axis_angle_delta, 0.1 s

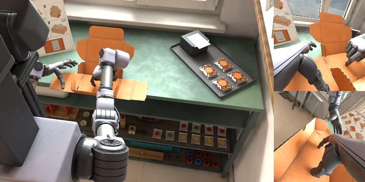R 624 -17 817, 7 1 -100, 7 100 1, 47, tips 14 3 124, 24 85 125, 5 44 72, -11 40 65, -27 38 58. L 635 149 834, -4 -68 -73, -100 6 0, 96, tips 15 37 107, 29 -132 104, 5 -133 106, -19 -133 102, -44 -123 84. Base. Camera -281 -364 1866, 64 12 -76, 16 -99 -2

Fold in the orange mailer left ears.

right position: -0.7 -0.2 -1.7; rotation: -0.24 0.97 0.08 0.7; gripper: 4.4; thumb: 0.1 0.3 0.1; index: 0.0 0.0 0.1; middle: 0.0 0.0 -0.1; ring: 0.0 0.0 0.0; little: 0.0 0.0 -0.1
left position: 2.2 -1.1 -1.1; rotation: 0.93 0.29 0.22 5.4; thumb: 0.0 0.0 0.0; index: 0.0 0.0 0.0; middle: 0.0 0.0 0.0; ring: 0.0 0.0 0.0; little: 0.0 -0.2 -0.3
base: 0.0 0.0 0.0
